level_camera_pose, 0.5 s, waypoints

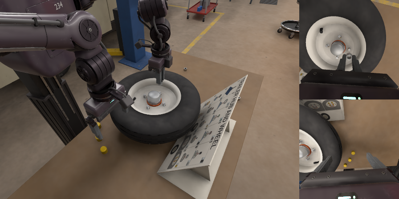R -131 416 321, -1 100 1, -55 1 -84, 110. L 29 442 560, 1 100 1, 47 -1 88, 18. Base. Camera 664, -3 71 71, 100 4 0
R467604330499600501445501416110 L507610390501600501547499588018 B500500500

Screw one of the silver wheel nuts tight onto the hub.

R467604330499600501445500416110 L507622390501600501545499589009
